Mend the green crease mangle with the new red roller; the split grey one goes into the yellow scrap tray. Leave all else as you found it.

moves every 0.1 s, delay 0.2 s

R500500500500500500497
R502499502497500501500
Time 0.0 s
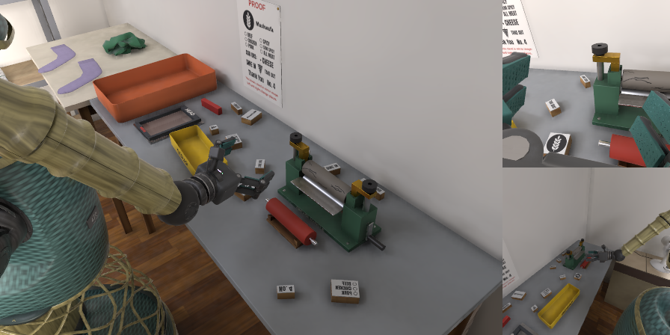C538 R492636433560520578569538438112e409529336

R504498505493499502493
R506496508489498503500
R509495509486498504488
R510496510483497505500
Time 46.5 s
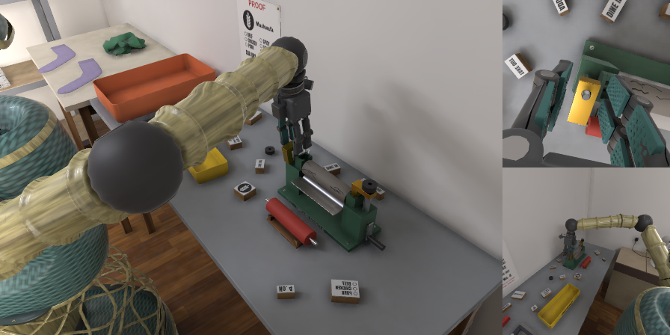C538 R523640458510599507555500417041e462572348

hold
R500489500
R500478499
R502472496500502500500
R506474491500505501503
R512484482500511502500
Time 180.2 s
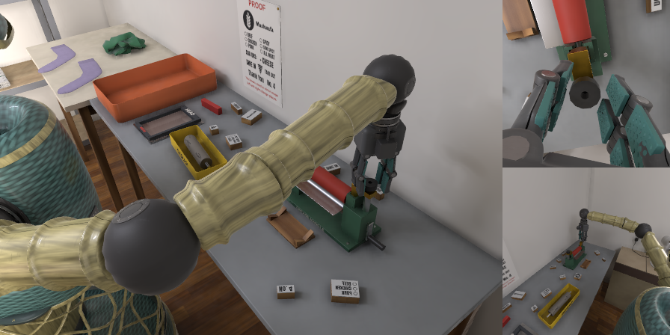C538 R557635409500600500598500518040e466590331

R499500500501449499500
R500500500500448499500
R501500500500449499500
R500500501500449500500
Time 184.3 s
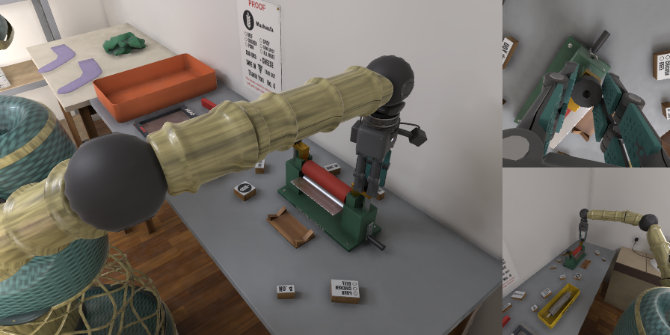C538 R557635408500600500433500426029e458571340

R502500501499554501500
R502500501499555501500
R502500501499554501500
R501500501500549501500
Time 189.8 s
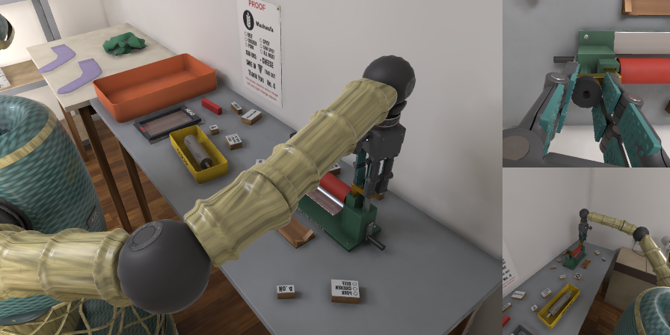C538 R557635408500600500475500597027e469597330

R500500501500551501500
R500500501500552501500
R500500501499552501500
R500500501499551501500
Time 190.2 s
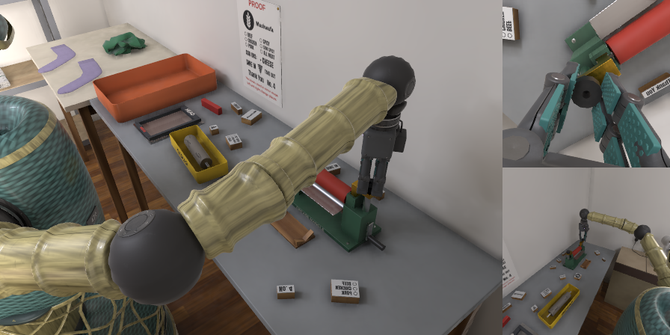C538 R557635408500600500539500592027e467593330

R500499501500552501500
R501499501500551501500e496485506
R501499501499551501500
R501499502499551501500
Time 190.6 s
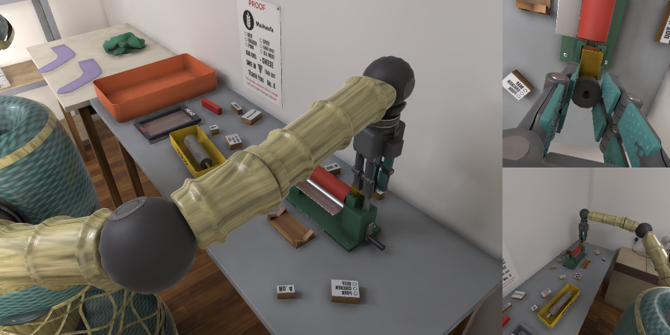C538 R557635408500600500596499528027e464586332

R501499502500552501500
R501499502500552501500
R501499502500552501500
R501499502500553501500
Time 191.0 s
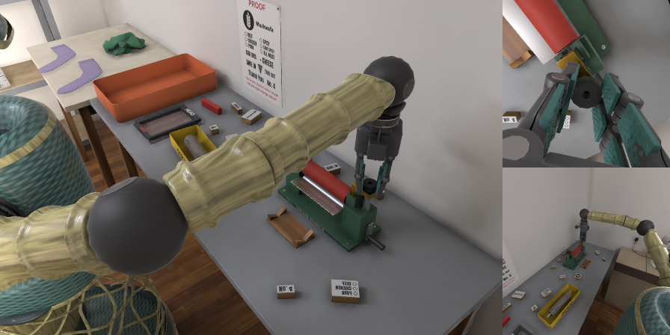C538 R557636408500600500592500461027e463582334

R501499502500554501500
R502499502500554501500
R502499502500554501500
R502499502500554501500
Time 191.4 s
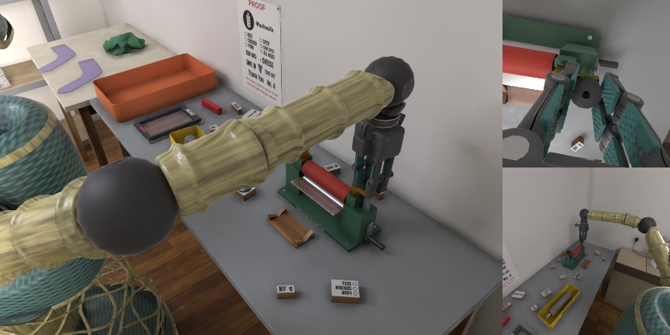C538 R557636408500600500535500406027e461576336

R502499502499554500500
R502499502499554500500
R502499502499554500500
R502499502499554501500
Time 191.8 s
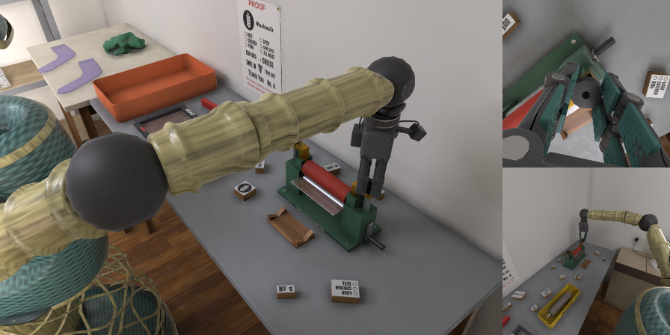C538 R557636408500600500455500410027e458570341

R502499502499554501500
R502499502499554501500
R502499502499555501500
R502499502499553501500
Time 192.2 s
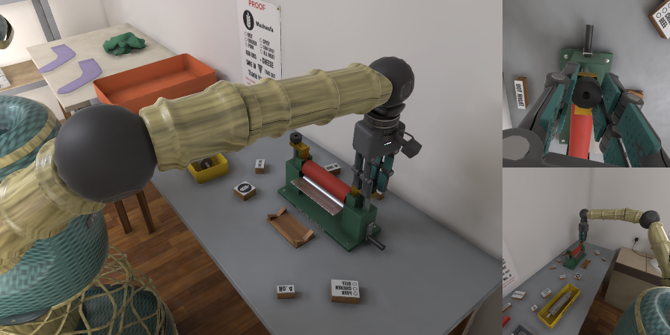C538 R557636408500600500404500471027e455563346

R502499502499548501500e494486523
R502499502500538501500
R502499502500525500514
R502499502500512500500
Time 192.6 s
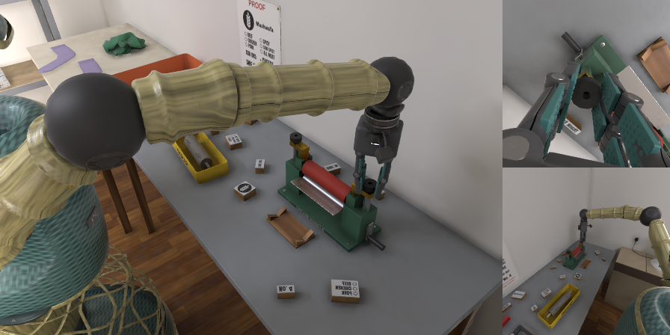C538 R557636408500600500412500548027e452557354

hold
hold
R499499500500494500500
R499499501500484500500
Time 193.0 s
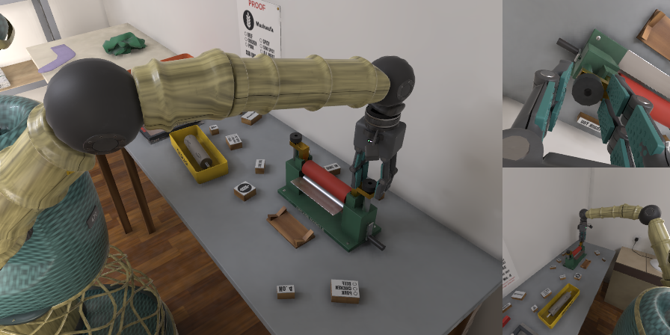C538 R558636409500600500426500567041e451555358

R500500501500471500500
R500500499500457499500
R500501499500449499500
R499500500500447499500
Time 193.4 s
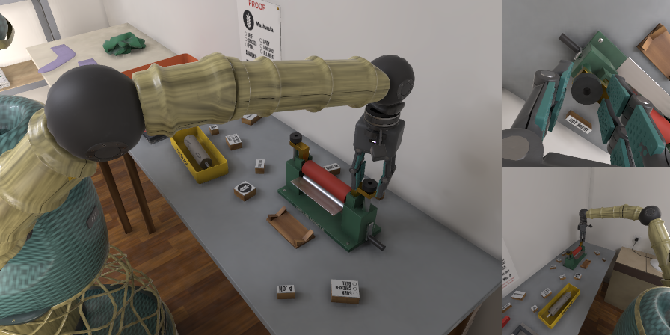C538 R557635409500600500412500547041e452557355

R500500501500447500500
R500500500500446500500
R500500500500446499500e506514487
R500500499501446499500
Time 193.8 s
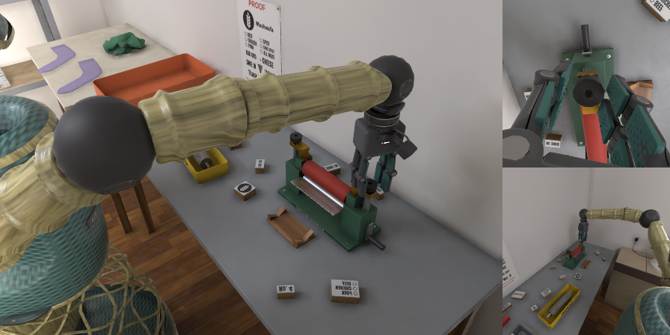C538 R557635409500600500408500461041e456565345

R499500500501446500500
R500500500500446500500
R500500500500447499500
R499500501500447499500
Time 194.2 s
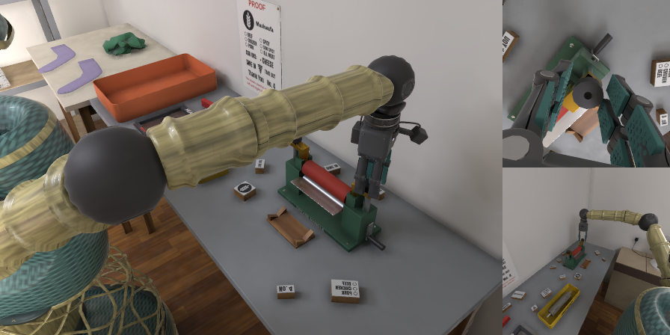C538 R557635408500600500457500410041e458570341

R500500500501447499500
R500500500501447500500
R500500500500446500500
R500500501500447499500
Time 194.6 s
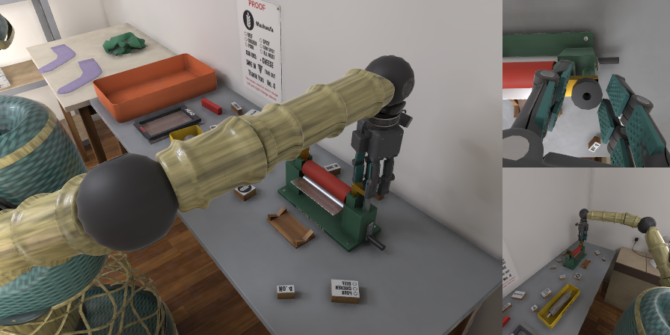C538 R557635408500600500536500407041e461577336

R500500501500449499500
R499500499500449499500
R499501500500448500500
R500500501500449500500e503509498
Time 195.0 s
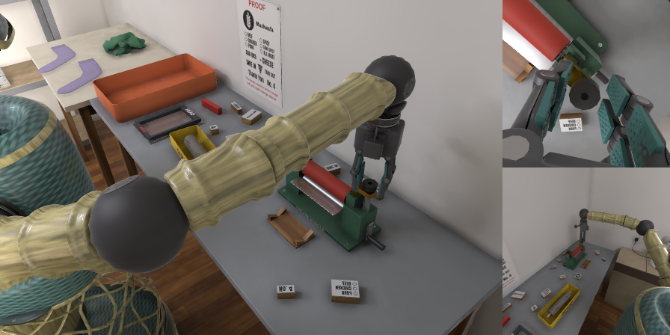C538 R557635409500600500592500461041e464583334

R500500501501449500500
R500500500501449499500
R500500500500448499500
R500500500500448499500
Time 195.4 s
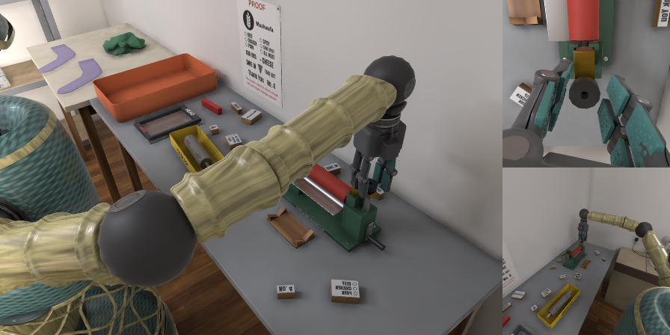C538 R557635409500600500593500537041e465588332

R500500501500449499500
R499500500500449500500
R499500500500450500500
R500500500500457499500
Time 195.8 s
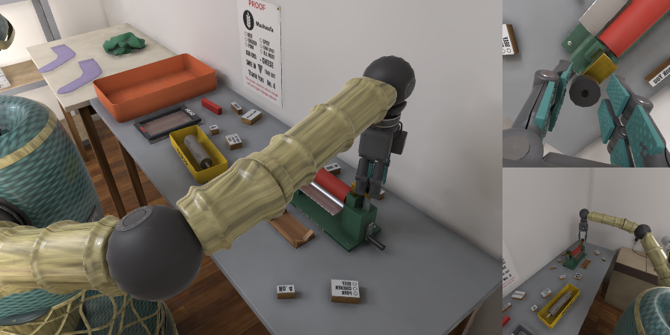C538 R557635409500600500530500595041e467594331

R500500500500468499500
R500500500500481500500
hold
hold
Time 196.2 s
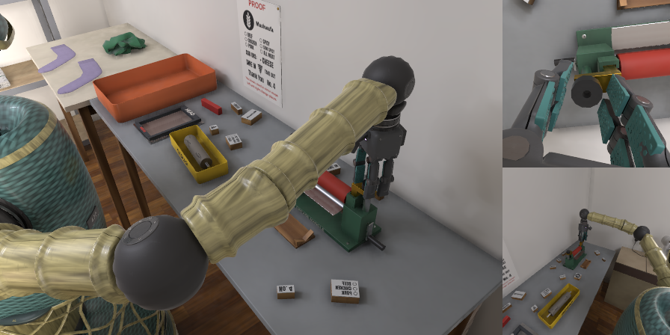C538 R557635408501600500477500597041e468596330

R499499501500500500479
hold
hold
hold
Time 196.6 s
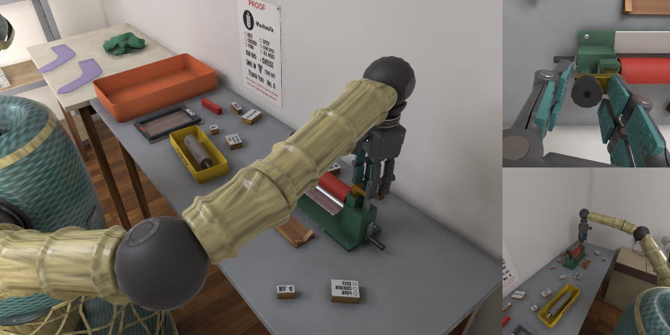C538 R557636408500600500470500596041e468596330

hold
R500500500500501500492
hold
R500500500500500500500
hold
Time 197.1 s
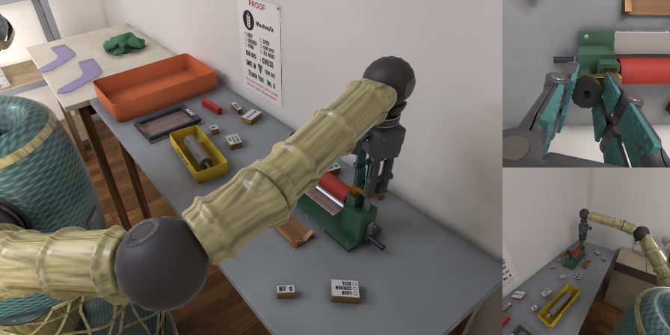C538 R557636408500600500471500596027e468596330

R500500501500501500500
R500500501500509500500
R500500501500520500500
R500500501500534500500e496486503
R500500501500546501500
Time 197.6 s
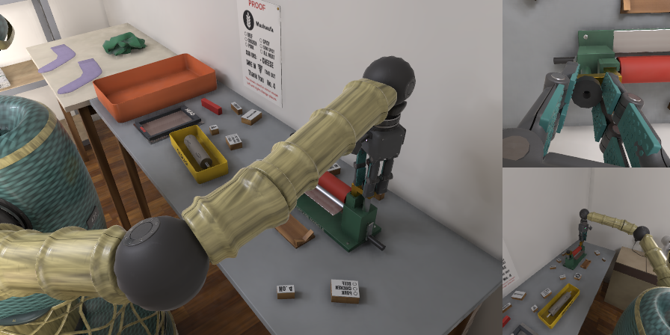C538 R557636408500600500477500597027e468596330

R500500501499551501500
R500500501499551501500
R500499501499551501500
R501499501499551501500
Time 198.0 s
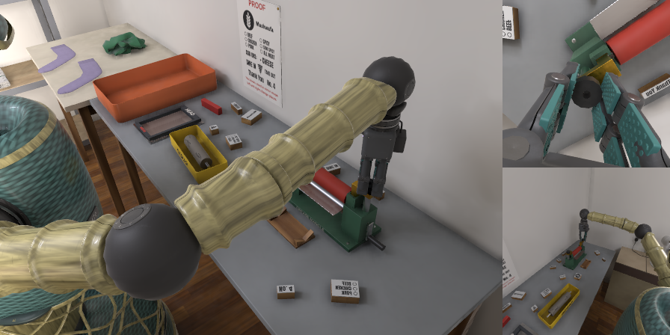C538 R557636408500600500547500588027e466589331

R501499502499552501500
R501499502500552501500
R501499502500552501500
R501499502500552501500
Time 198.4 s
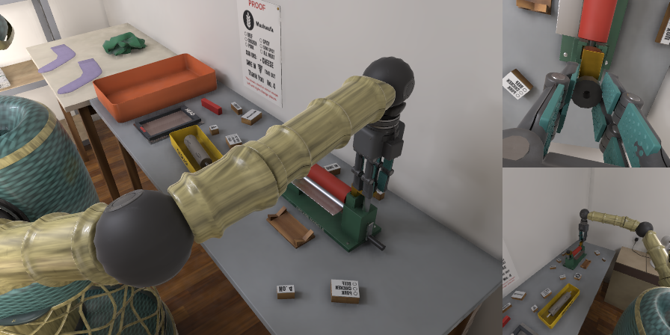C538 R557636408500600500592500538027e464586332

R501499502500552501500
R501499502500552501500
R502499502500552501500
R502499502500553501500
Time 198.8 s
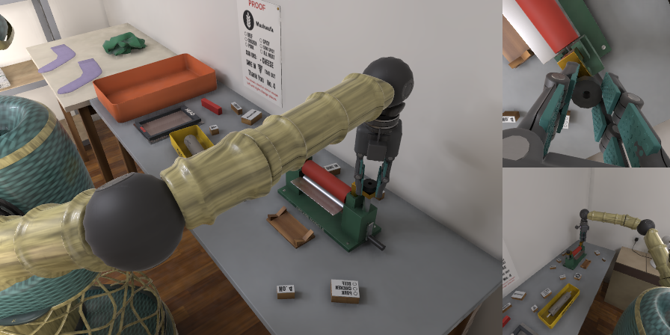C538 R557636408501600500592499462027e462580334

R502499502500554501500
R502499502500554500500
R502499502500553500500e493482512
R502499502500554500500
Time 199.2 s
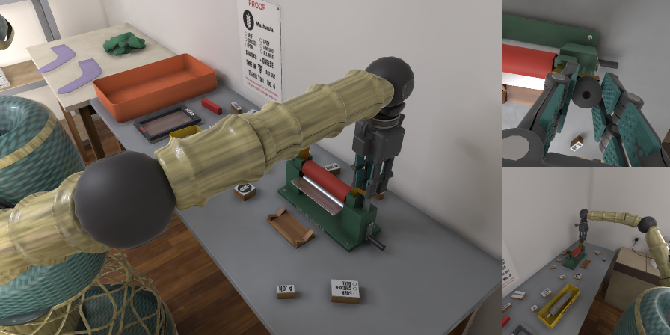C538 R557636408500600500526500404027e460573339

R502499502500555500500
R502499502499554500500
R502499502499554501500
R502499502500554501500
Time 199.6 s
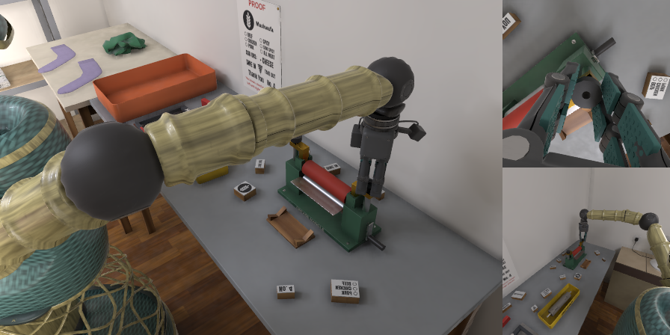C538 R557636408500600500456500410027e457567343

R502499502499555500500
R502499502499554501500
R502499502499554501500
R502499503499554501500e493484526
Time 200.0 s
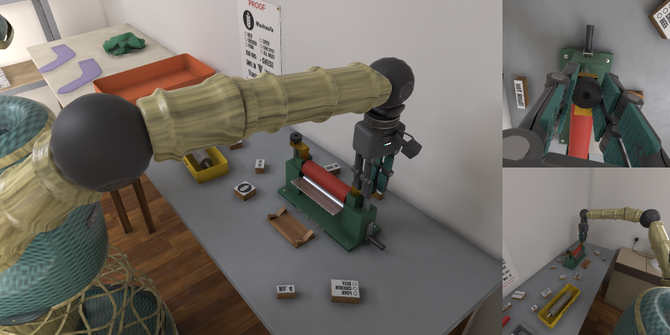C538 R557636408500600500404500471027e454561349

R502499503500551501500
R502499503500541501500
R502499503500528500514
R502499502500514500500
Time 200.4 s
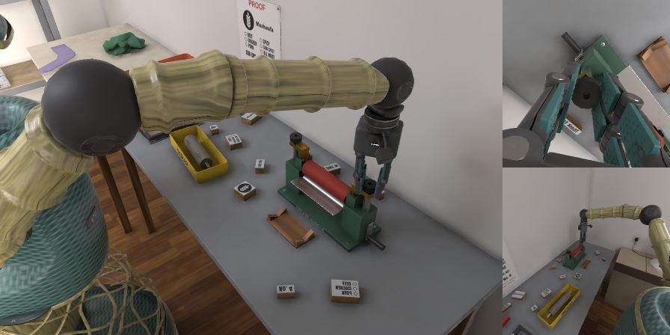C538 R557636408500600500413500549027e451554358

hold
hold
R499499501500496500500
R499499501500486500500
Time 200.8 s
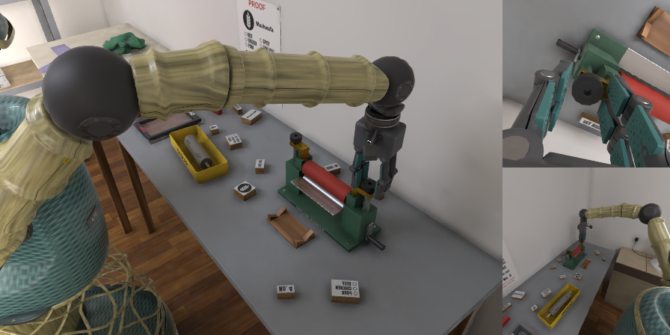C538 R558636409500600500428500570041e450553362

R499500500500474500500e505509485
R500501499500461500500e509518473
R500501499500452499500
R500500500500448499500
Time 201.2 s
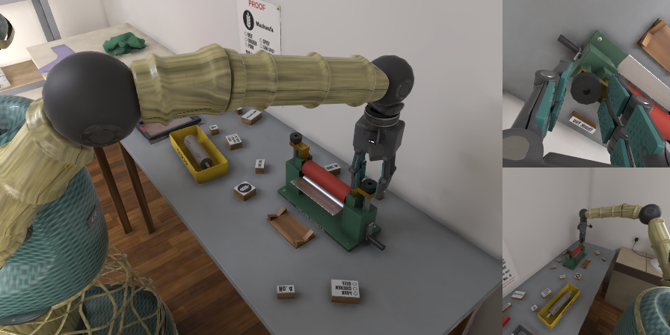C538 R557636409500600500412500547041e452557355

R499499501500447499500
R500500501500447500500
R500500499500448500500
R500500500501448500500
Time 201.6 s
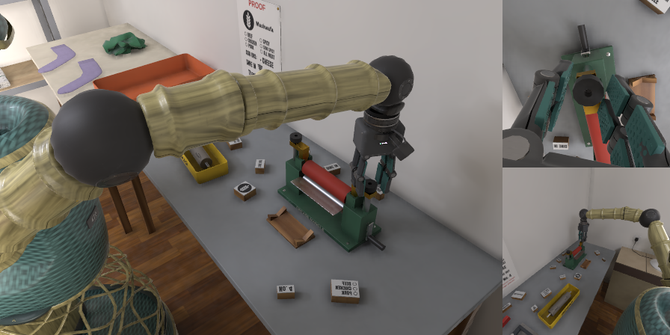C538 R557636409500600500402500479041e455562348

R500499500501447499500
R500501500500447499500
R500501500500448499500
R500500501500448500500
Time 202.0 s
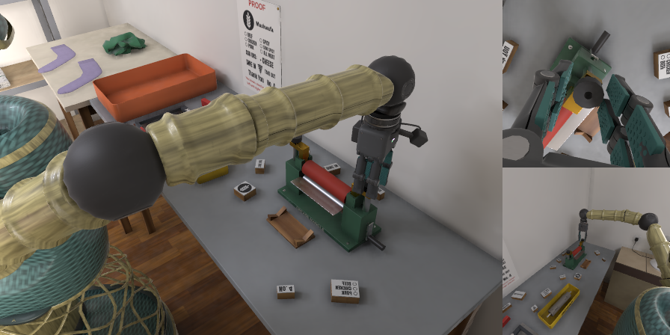C538 R557636409500600500447500415041e458569341

R499500500500448500500e504511493
R500500500501450499500e502505496
R499499500501453499500
R499499500500452500500
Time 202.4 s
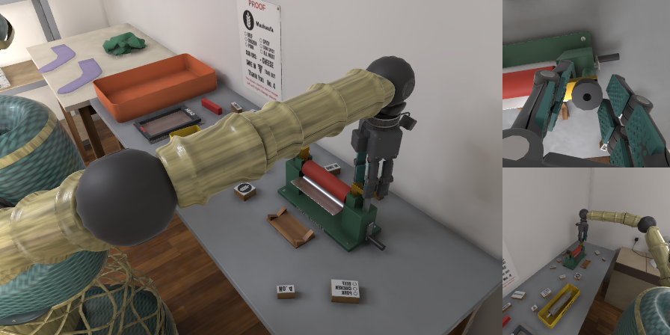C538 R557636408500600500523500403041e461575338

R500501500500449500500
R501501501500448499500
R500500501500447499500
R500499500500447499500
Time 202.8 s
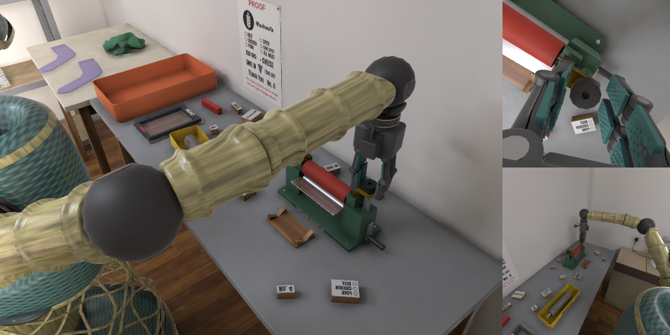C538 R557636408500600500583500445041e462580335

R500500500501447500500
R499500500501447500500
R499500500500448499500
R500500500500447499500
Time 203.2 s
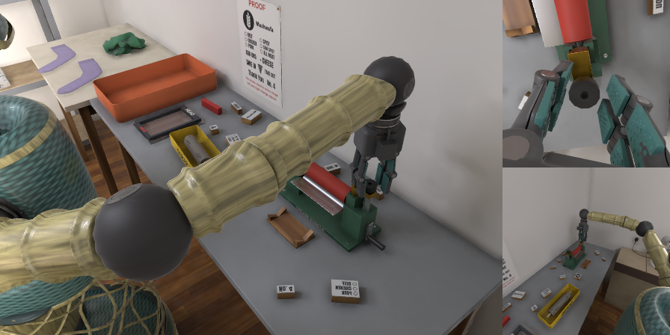C538 R557636409500600500598500522041e465586333

R500500501500447500500
R500501500500448500500
R500500500500450499500
R499499500500458499500
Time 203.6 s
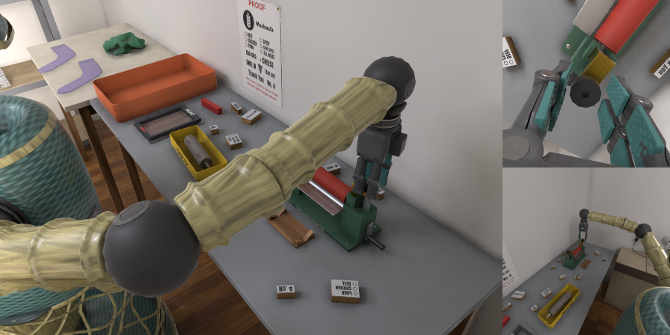C538 R557636408500600500552500586041e466591331

R500500501500469500500
R500500500500482500500
R500500500
R500499500500499500500
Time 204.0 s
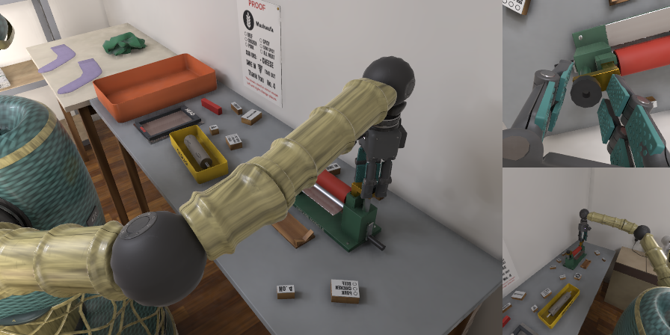C538 R557636409500600500491500600041e468594331

R500500501500500500479
hold
hold
hold
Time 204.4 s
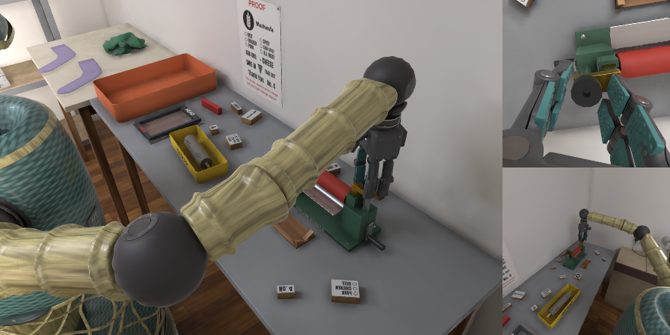C538 R557636409500600500485500599040e468595330

hold
hold
R500499501500511500492
R500499501500524500500
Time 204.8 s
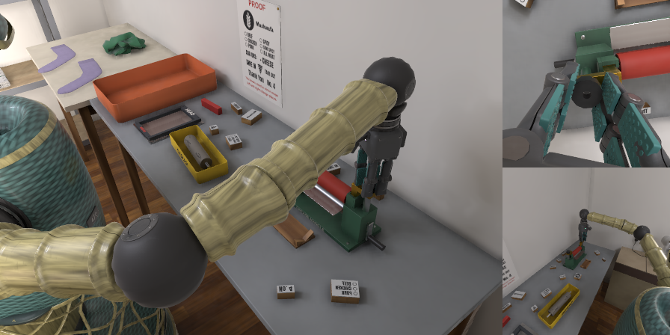C538 R557636408500600500485500599027e468595330

R500499501500536500500
R500499501500545501500
R500499501500550501500
R500499501499552501500
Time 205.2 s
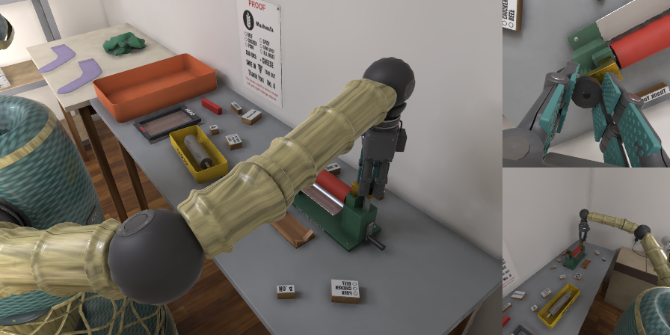C538 R557636408500600500535500594027e467592330

R500499502499552501500
R501499502499553501500
R501499502499553501500
R501499502500553501500
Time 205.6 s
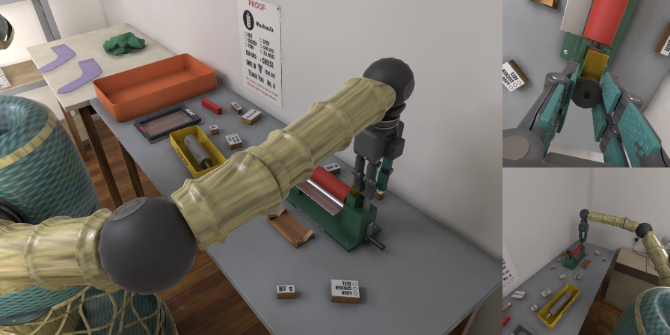C538 R557636408500600500586500551027e465589331

R501499502500554501500
R501499502500554501500
R502499502500553501500
R502499502500554501500e495484510
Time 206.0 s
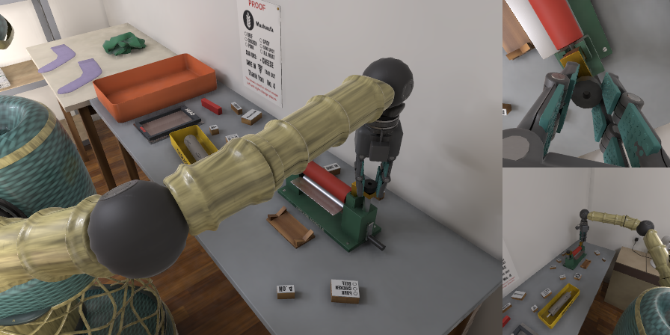C538 R557636408501600500596499473027e463583333

R502499502500554501500
R502499502500554501500
R502499502500554500500
R502499502500554500500
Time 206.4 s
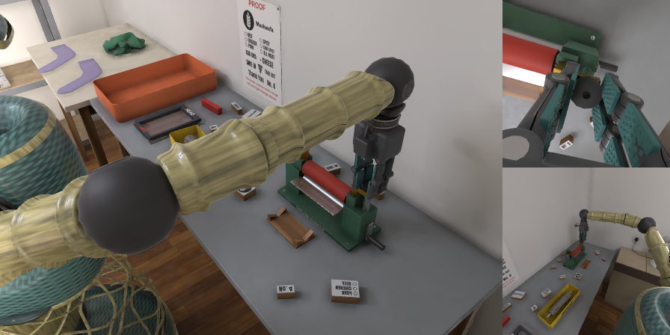C538 R557636408499600500538500408027e461575337

R502499502500553500500
R502499502500554500500
R502499502499554500500
R502499502499553500500
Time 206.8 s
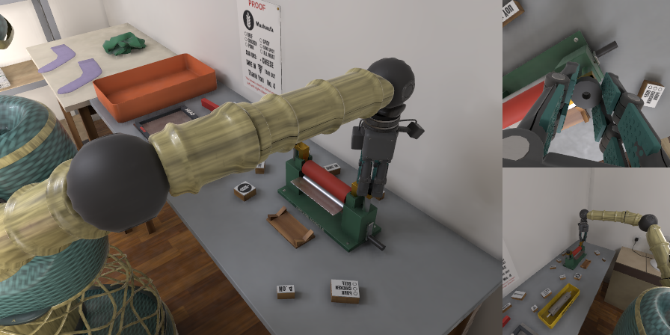C538 R557636408499600500469500405027e459571340

R502499502499553500500
R502499502499554501500e493483520
R502499502500554501500
R502498502499555500500
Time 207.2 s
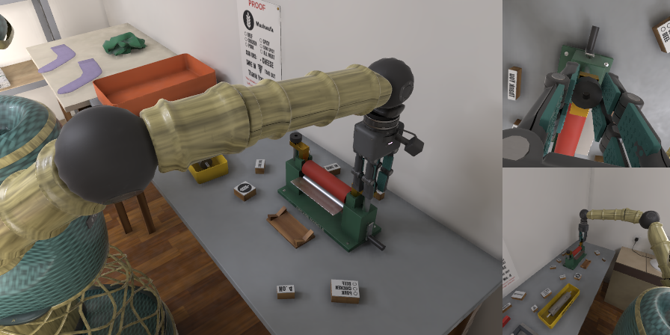C538 R557636408500600500411500455027e456564345

R502498503499555500500
R502499503500555500500
R502498503500548500500
R502498503500536500500
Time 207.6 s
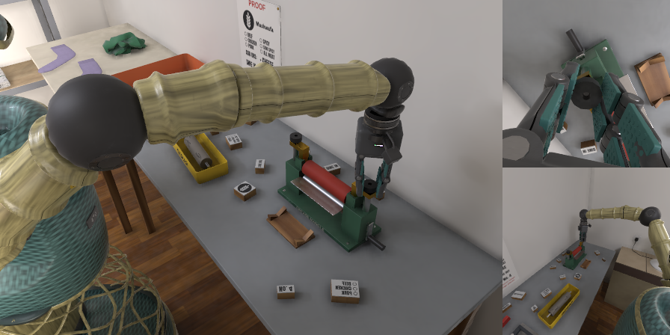C538 R557636408500600500405500532027e453558353

R502498503500523500500
hold
R502498503501507500500
hold
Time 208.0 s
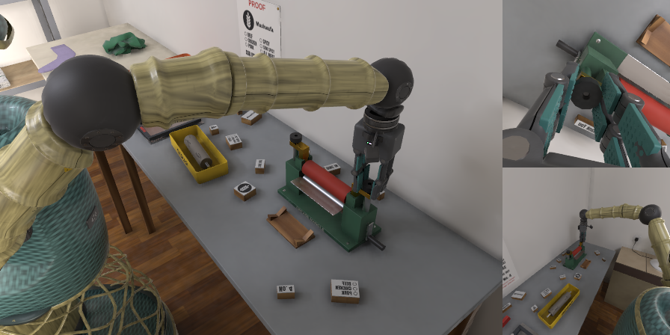C538 R557636408500600499424500566028e451554359

R502498503501506500514
hold
hold
R500500501500502500500
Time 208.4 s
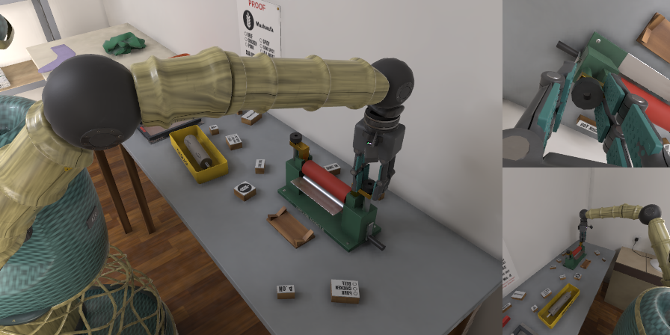C538 R557636408500600500426500568041e451554359

hold
hold
hold
R500487500
R499476499500499499511e492491503
